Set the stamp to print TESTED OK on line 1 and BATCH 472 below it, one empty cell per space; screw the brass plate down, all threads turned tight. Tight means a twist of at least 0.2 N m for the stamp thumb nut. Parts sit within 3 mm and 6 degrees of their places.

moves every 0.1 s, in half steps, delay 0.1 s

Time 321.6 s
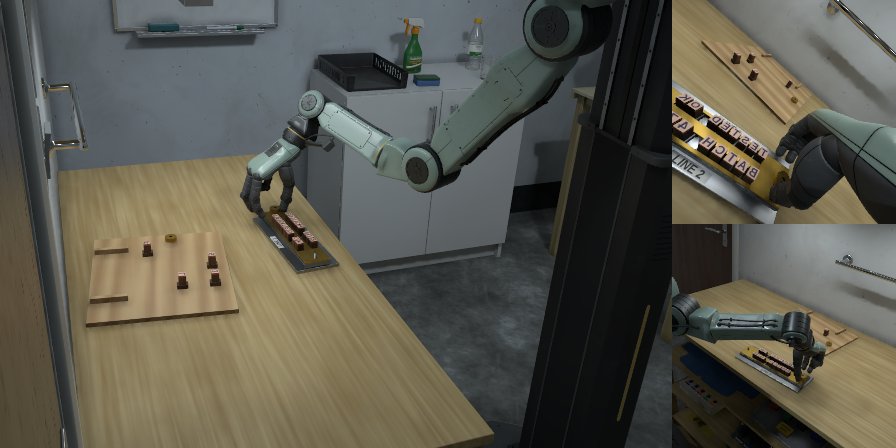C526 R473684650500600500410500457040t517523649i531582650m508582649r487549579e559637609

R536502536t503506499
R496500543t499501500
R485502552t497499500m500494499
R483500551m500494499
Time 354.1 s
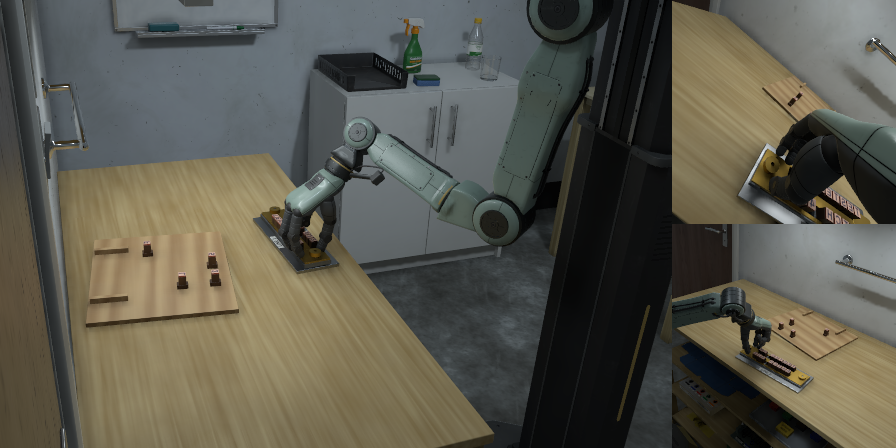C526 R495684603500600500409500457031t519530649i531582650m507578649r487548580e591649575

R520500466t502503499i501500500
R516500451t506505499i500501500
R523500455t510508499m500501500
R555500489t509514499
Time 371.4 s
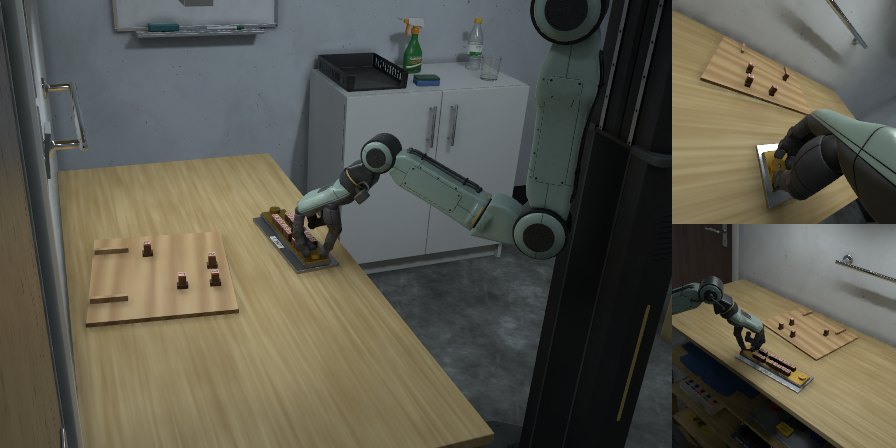C526 R501684601500600500405500531014t518539648i531574650m508570648r487552567e607649565

hold
hold
R498500499
hold
hold
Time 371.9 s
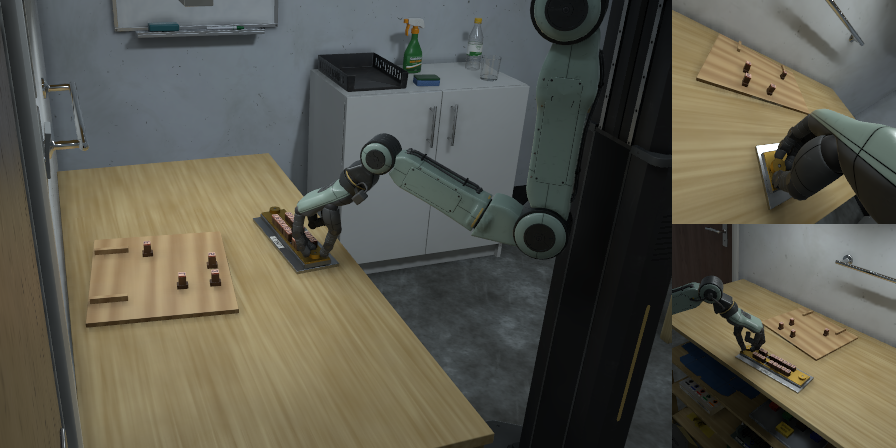C526 R501684602500600500405500532014t518539648i530574650m508569648r487552567e608649565

R499500497
R500500500
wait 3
R500500500500500500500
Rm500498500
hold
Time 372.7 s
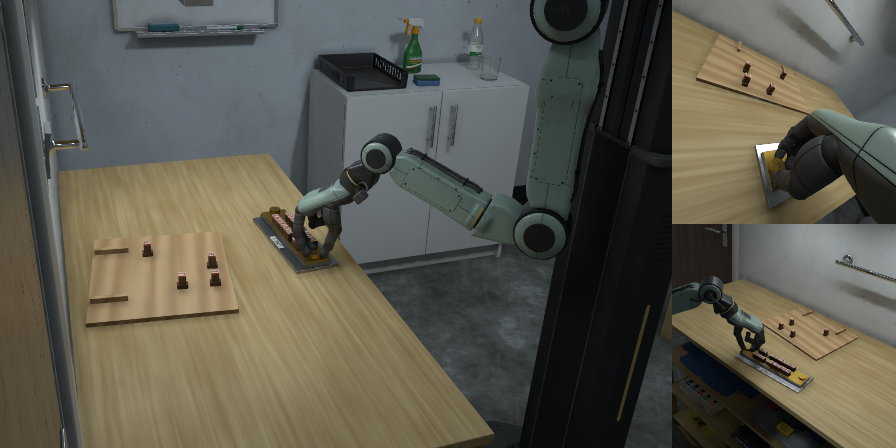C526 R501684602500600500405500532013t520539648i530575650m508568648r487552567e608649565

hold
Rt508516495i498488496m500499500
Rt503506499i499495499
Rt500499500i500501500m500501500
hold
Rt501499500m500502500
Ri500501500
Rt501498500i500502500m500504500
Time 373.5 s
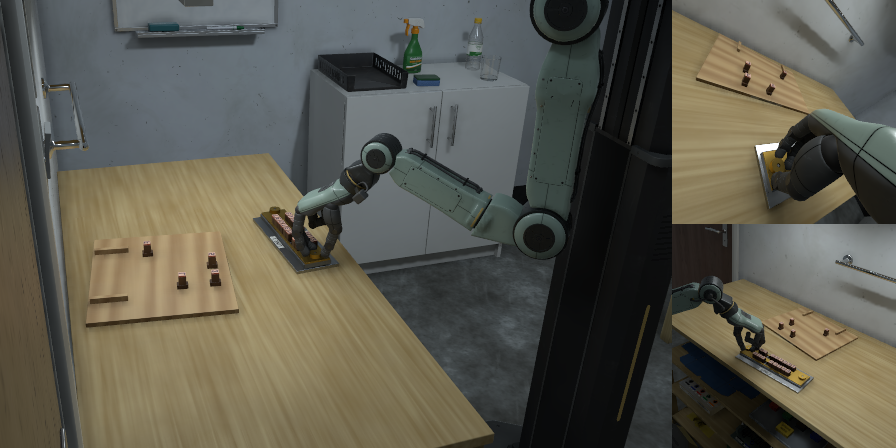C526 R501684602500600500405500532017t519537649i531577650m508569648r487552567e608649565

Rt501494500i500507500m500510501r500499503
Rt500492500i500507500m500514501r500498506
Rt500495500i500504500m500516502r500499506
Rm501516502r500499507
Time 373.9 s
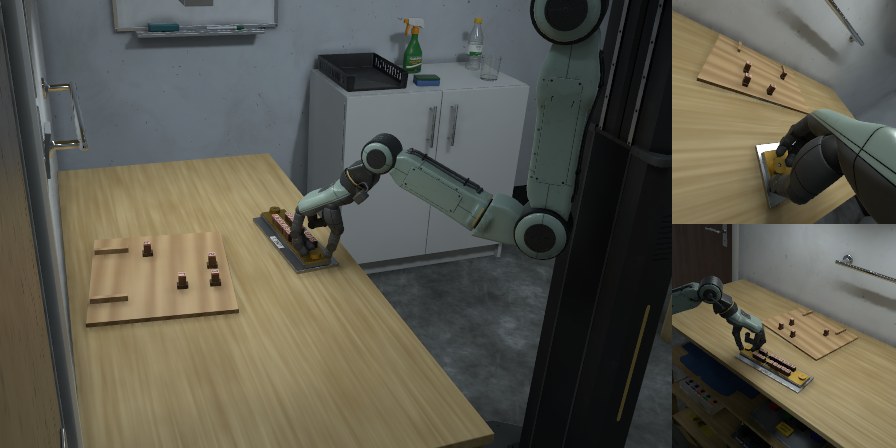C526 R501684601500600500405500532029t520531649i531583650m508575648r487550571e608649565

Ri500498500m501514503r500499506
Ri500499500m500513503r500498505
Rr500499503
hold
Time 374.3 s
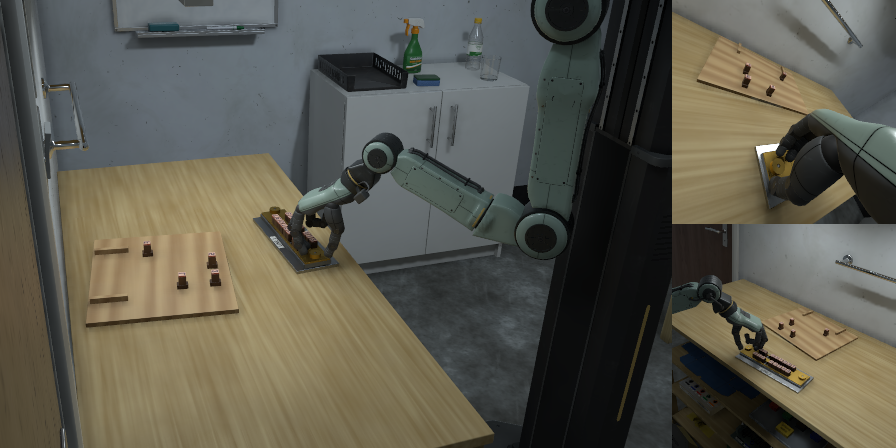C526 R501683601499600501405499532034t520530649i531582650m509584649r487549578e608649565

Rr500500501
Rm499506502
R499506504499498497500m499505502
R496506502499478497500
R496504499497454498500m499504503
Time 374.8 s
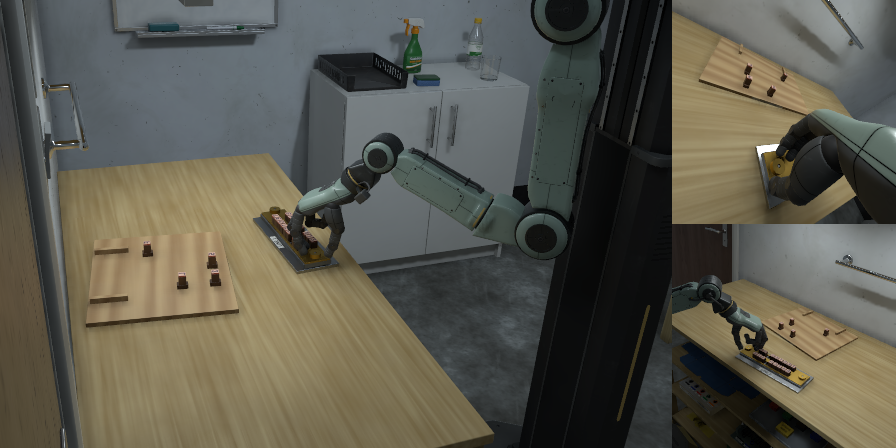C526 R501683601499600501404499528035t520530649i531582650m508585650r487548579e608649565

R495502497497442498500m500503502
R496498499498436499500m500498500
R498498499500434500500m500495499
R500500500500432500500m500495499
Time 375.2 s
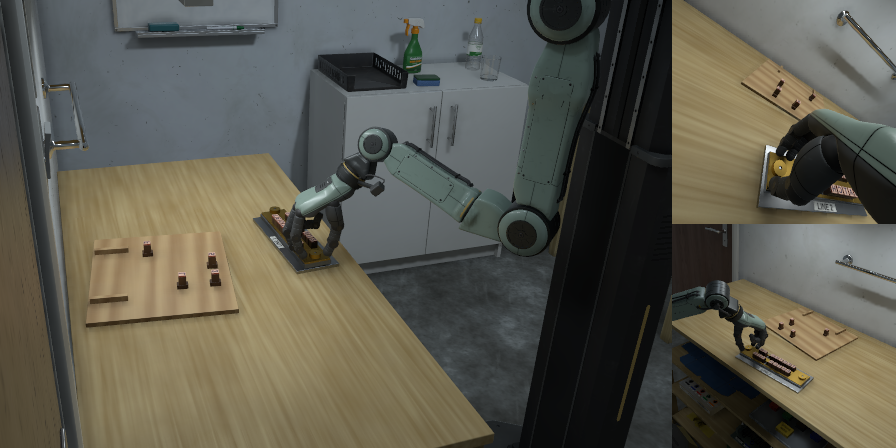C526 R500684601500600500401500484036t520530649i531582650m508588651r487548579e602650568

R499500502498428499500m500496499
R499498502498428499500
R499498502498430499500
R500500500499430497500
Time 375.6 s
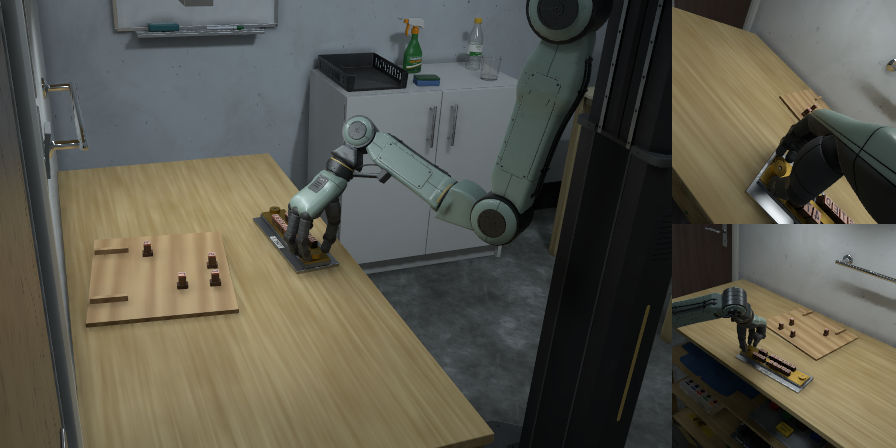C526 R500684601500600500423500436034t520530649i531582650m508583650r487548579e590648576

R500500500501432498500
R499500502500442500500
R501502503498464499500
R502502501498482499500
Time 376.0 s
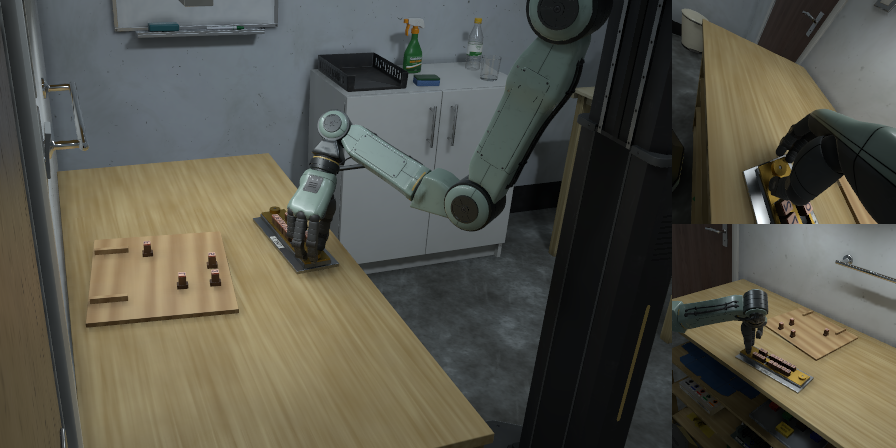C526 R500684601500600500460500408034t520530649i531582650m508583650r487548579e578645584

R500502500
R500502500
R500502500
hold
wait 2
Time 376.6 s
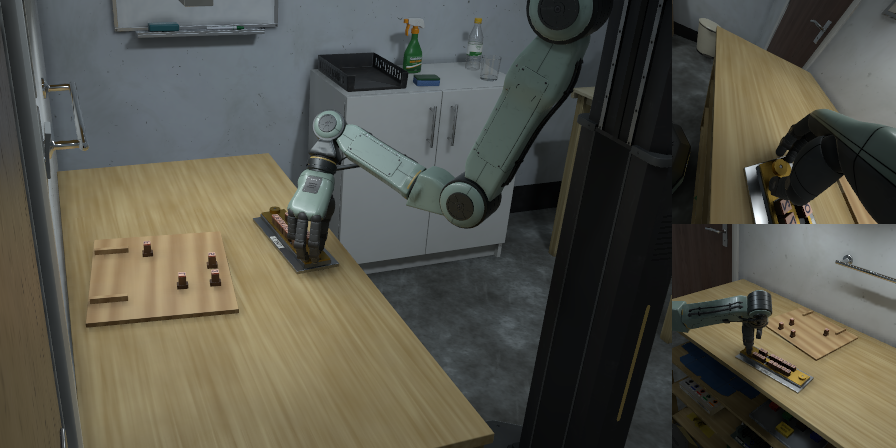C526 R500684601500600500464500407033t520530649i531582650m508582650r487548579e576644585

Rm501499499
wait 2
Rt500503500i500496500m500497500
Rt500506500i500493500m500494501
Rt500509500i500494500m500491501
Rt500505500i500494500m500495500
Rt500505500i500495500m500495500
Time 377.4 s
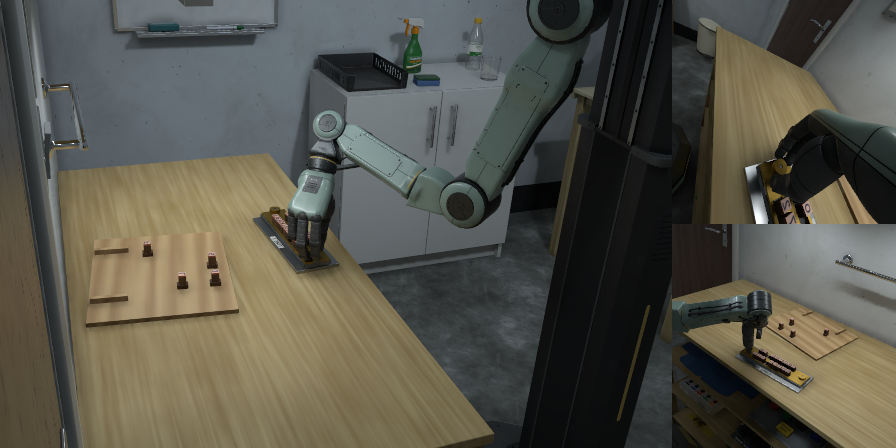C526 R500684601500600500464500407021t520535649i531576650m509575650r487548579e576644585

Rt500504499i500497499m499496499
Rt501517495i499492497m499491496r500500498
Rt502526491i498489496m499487494r500500496
Ri498489496
Rt503526490i498488495m499487494r500500496
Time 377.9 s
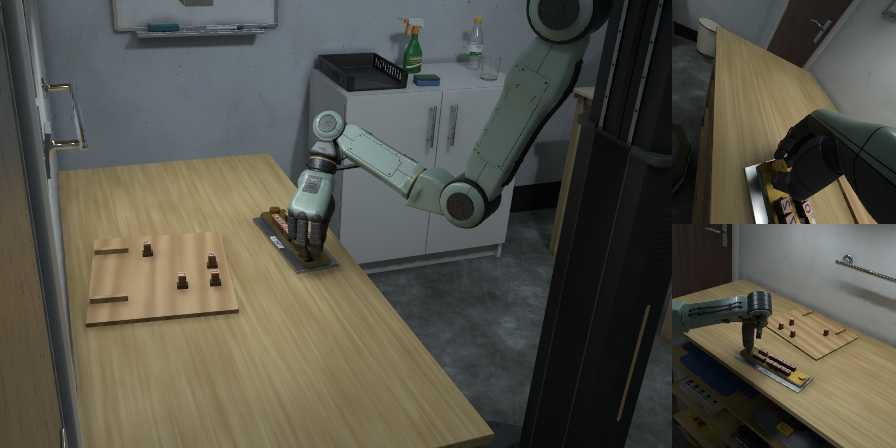C526 R500684601500600500464500407016t520538648i531574650m508573650r487548577e576644585

R501502498500506500500r500500497
R501502498500520500500i498488496r500500497
R501502498500526500500t504529489i498486495m500485493r500501497
Rr500501497
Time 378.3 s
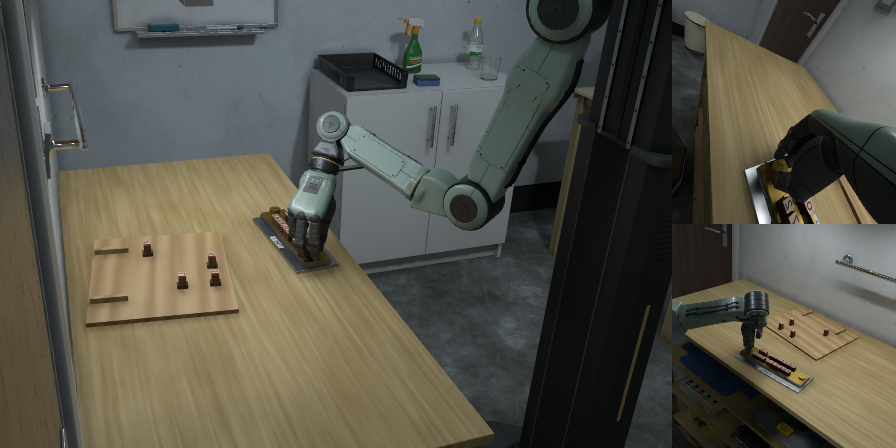C526 R500685601500600500456500410016t518538648i531573649m508573650r487549573e578645584

Rr500501497
Rt505528489i497488496r500501497
Rt505527490i497489496m498486494
R502502501500508500500t504525491i497490497m498487494r500501498
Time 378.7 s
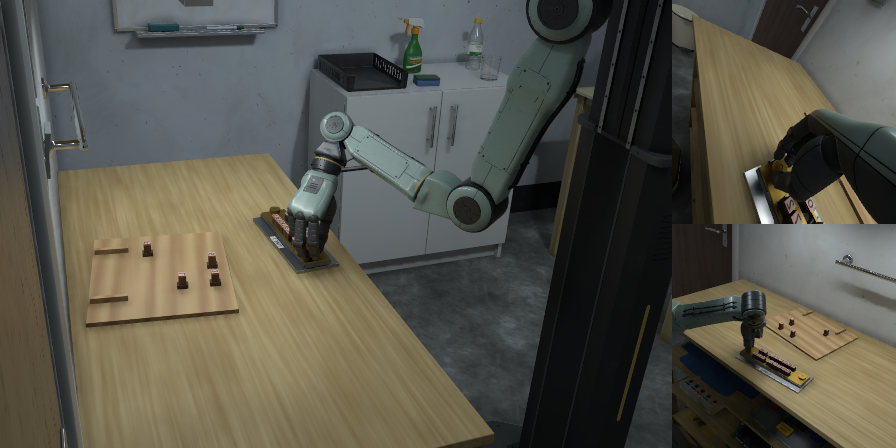C526 R500684601500600500452500412015t519538648i531572649m509573650r487550569e579646583

R502502501500522500500r499502499
R500500500500534500500
R500500500500536500500t506524492i498489496
R500500500500536500500
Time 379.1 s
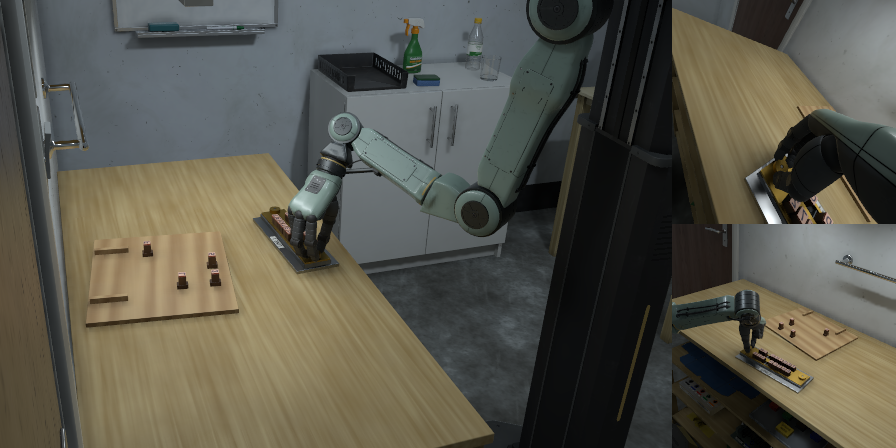C526 R501685601501600500437500422014t517539648i531572649m507573649r486552567e583647581

R499500502500538500500
R499500502502530501500t508521493i498491497m500488495
R497500501502516501500
hold
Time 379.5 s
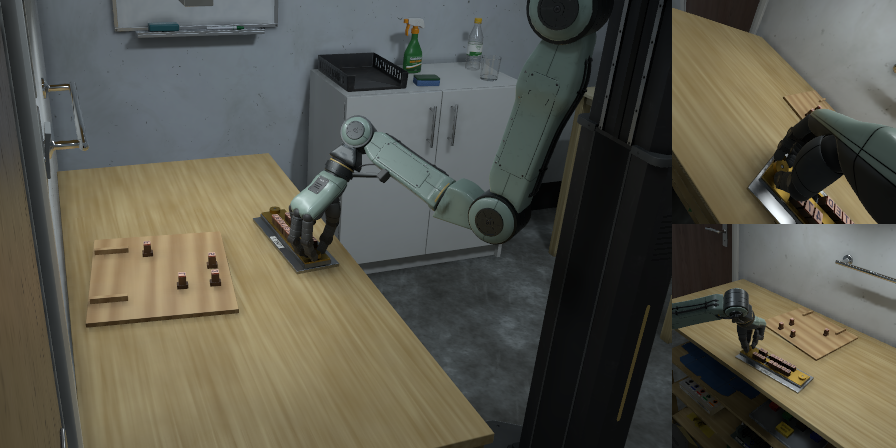C526 R501685601500600500421500438013t516540647i531571649m507573649r486552568e589648577

hold
R499500502500516500500
R499500502500532500500
R499500502502538501500
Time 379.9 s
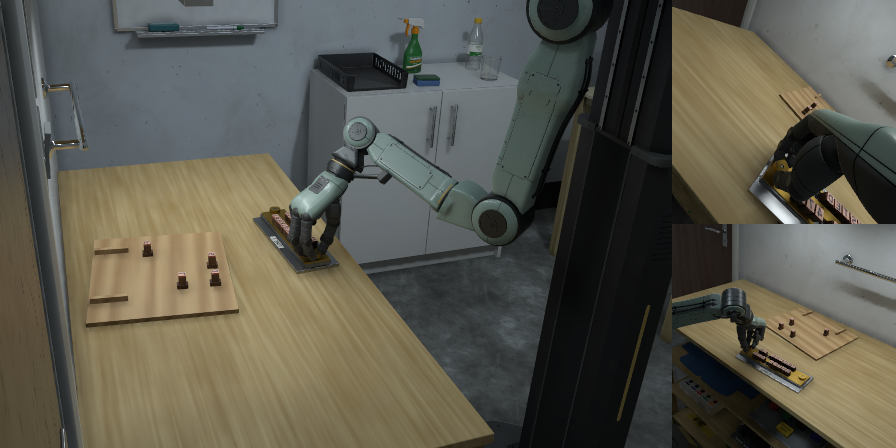C526 R501685601501600500416500446014t516540647i531572649m507573650r486552568e591649575

R499502502502536501500t510520493
R498502503500522500500
R498500503500508500500
Rt513521493m500486494
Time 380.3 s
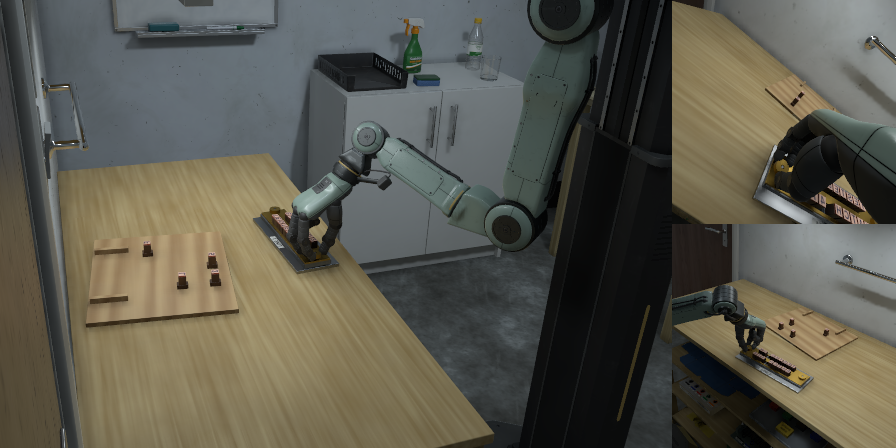C526 R501684600500600499407500462014t515540647i531571649m507574650r486552568e596649572

hold
R498502503500506500500
R498502503500518500500
R498502503500532500500
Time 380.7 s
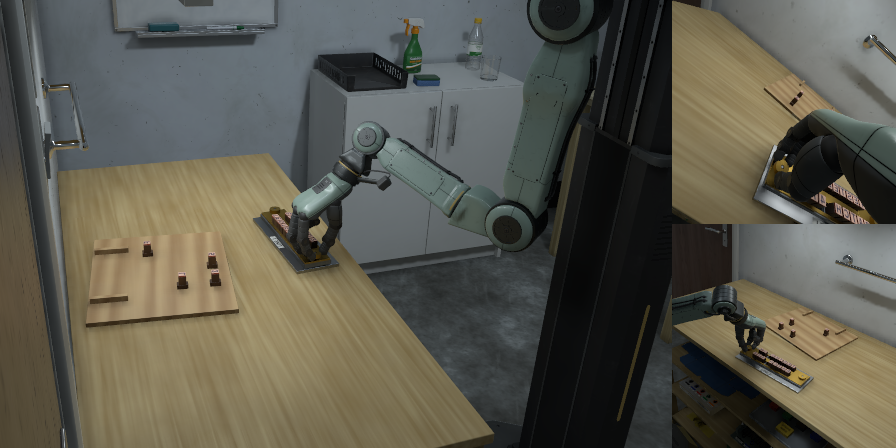C526 R501684600500600499406500465014t515539647i531571649m508574650r486552568e596649571

R498502503502538501500t514522493
R499502502500536500500t514522493i497489496
R502502497500522500500m500491496
Ri497487495m500494497
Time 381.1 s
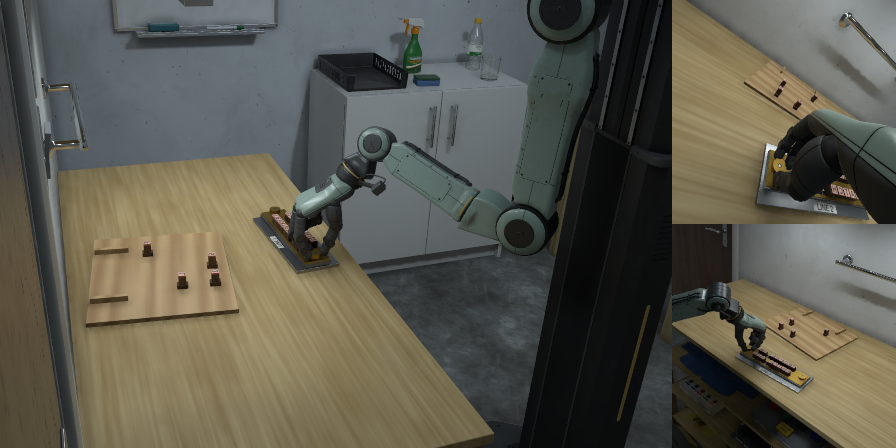C526 R500684602500600499401500489013t517539648i531574650m508569648r486552568e601650568

R501502496500502500500
hold
R500500500500500500500
hold
Rt512521493i497486495m500495498
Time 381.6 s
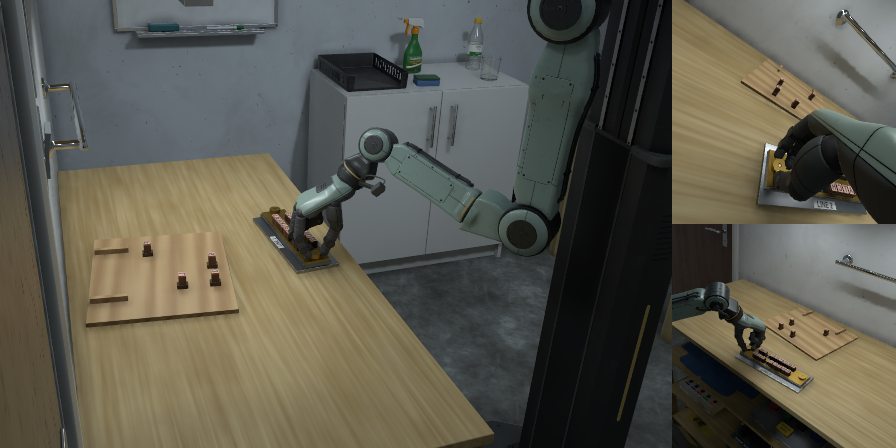C526 R500684602500600500400500490013t518539648i531574650m508569648r486552568e602650568

hold
R500500500
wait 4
Rt507512496i498491497m500498499
Rt501501500i500499500m500499500
Rt500499500i500501500m500501500
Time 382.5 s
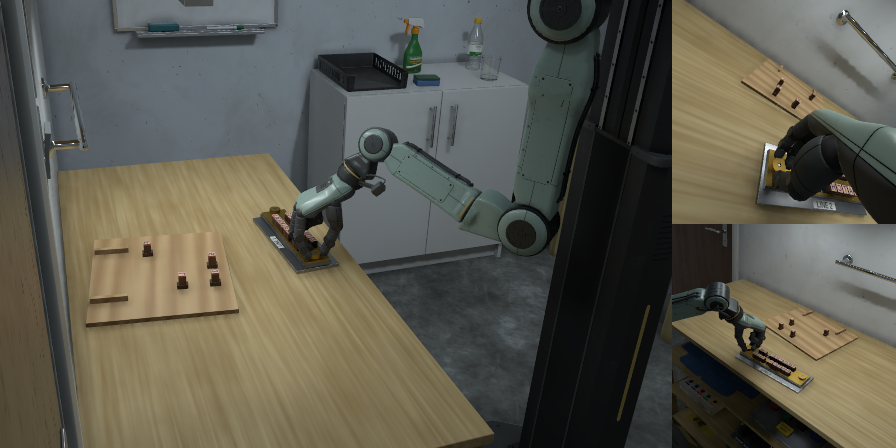C526 R500684602500600500401500490014t518539648i532575650m508569648r486552568e602650568

hold
Rt501500500i500501500m500501500
Rt501499500i500501500m500502500
Rt501496500i500504500m500505500
Rt502492500i499508500m500512501r500498505
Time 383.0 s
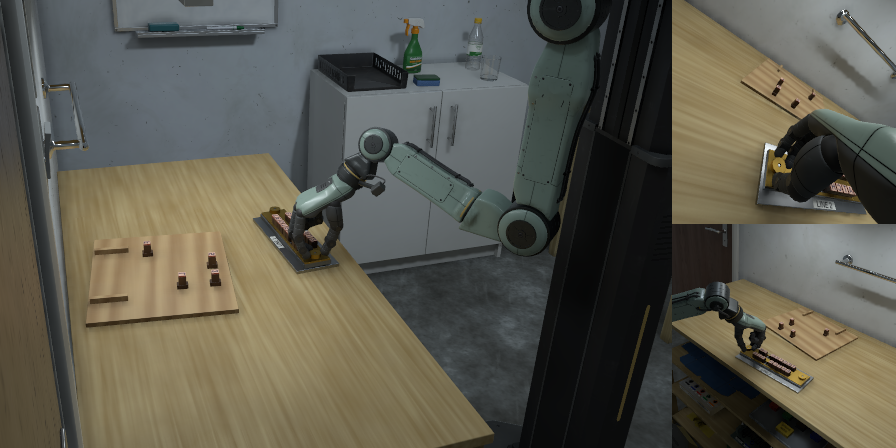C526 R500684602500600500400500490018t518537648i532577650m508571648r486552568e602650568

Rm500512501r501497508
Rt501496501i499504500m500507501r501497508
Rr500499506
Rr500499504
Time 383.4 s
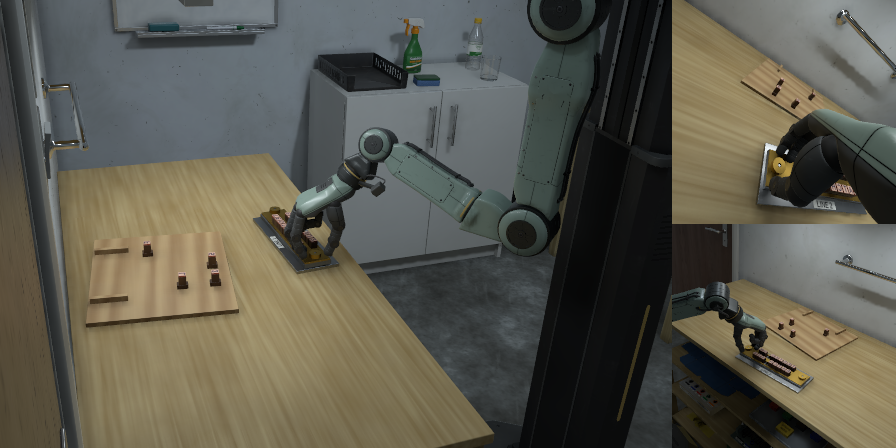C526 R500684602500600500400500490035t519530648i531584650m508583649r487549576e602650568

Ri500499500r500500503
hold
Rr500500501
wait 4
R498500499
hold
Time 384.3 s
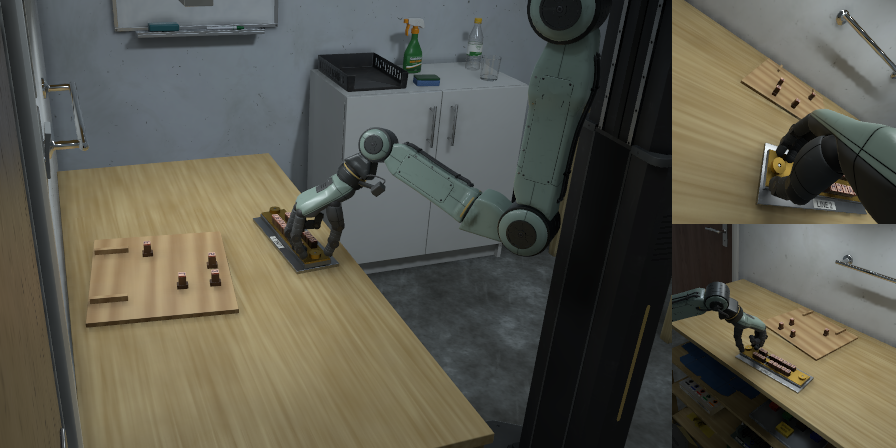C526 R500684602500600500400500490034t519530649i531584650m508583649r486548579e602650568

hold
R501488496t500499500i500502500m500501501
R502470494t500495499i500506500m500505500
R503444495t500495500i500505500m500505500
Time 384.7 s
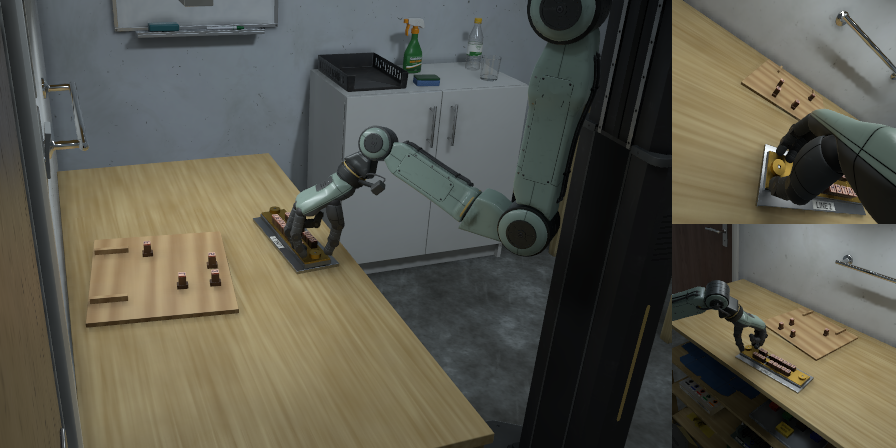C526 R500683601500600500400500490036t519529649i531584650m508583650r486548579e602650568

R511424495i500502500
R535418490
R562426486
R574454482
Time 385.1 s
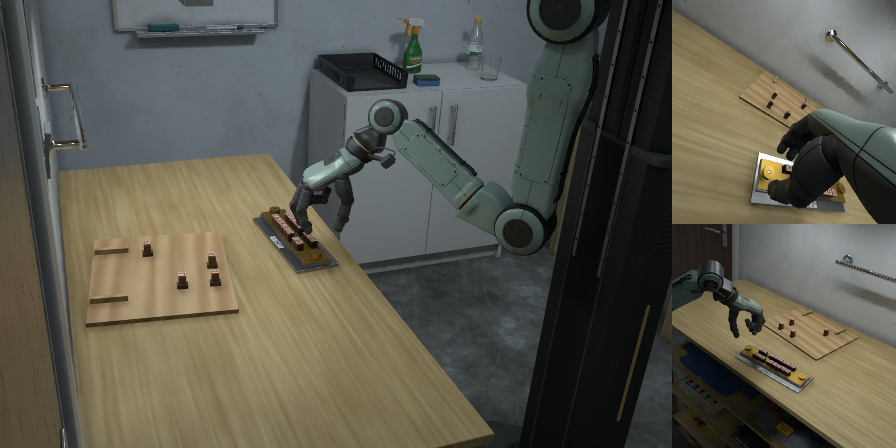C526 R506667599499600500400499490044t519525649i531588650m508588650r486548579e600650568

R572480483
R552496487499500497500
R530502494
R514502497
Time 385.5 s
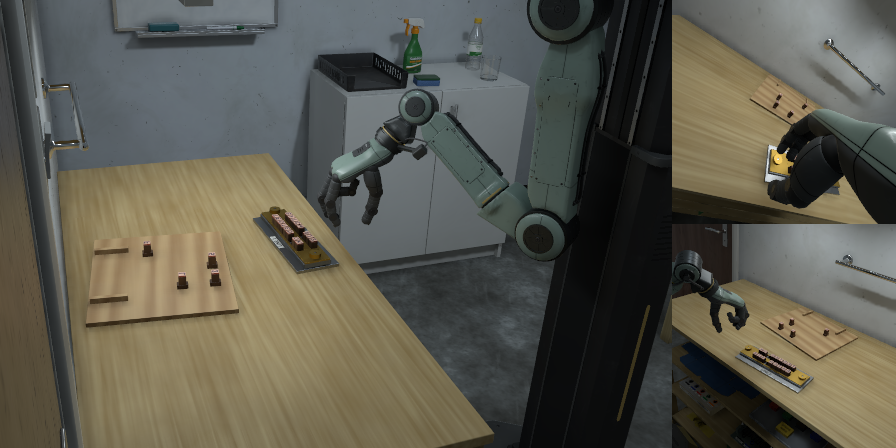C526 R519662596499600500400499491044t519524649i531588650m508588650r486548579e609649563

hold
hold
hold
hold
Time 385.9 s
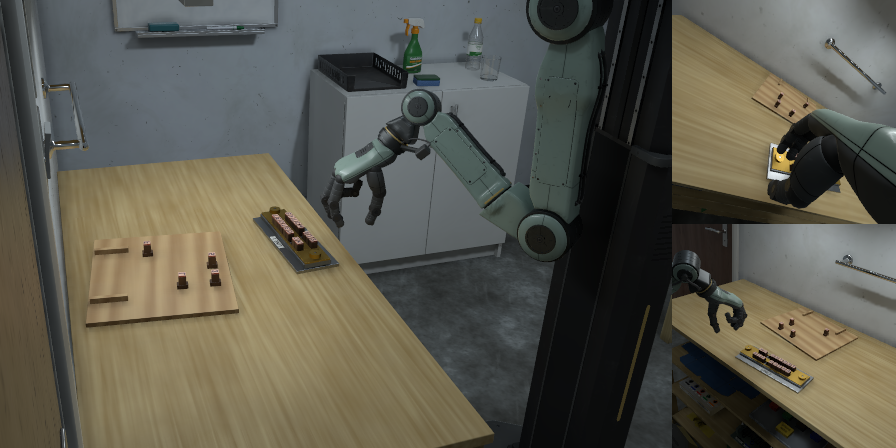C526 R520662596500600500400500491044t519524649i531588650m508588650r486548579e610649562

hold
hold
hold
hold
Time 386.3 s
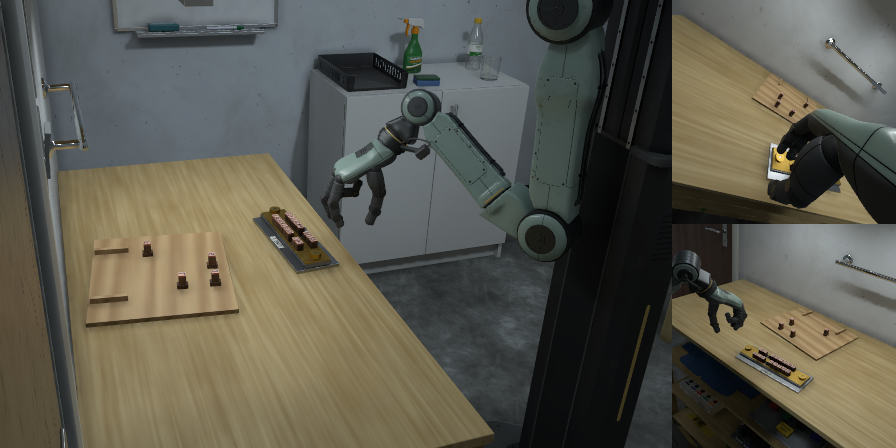C526 R520662596500600500400500491044t519524649i531588650m508588650r486548579e610649562

done
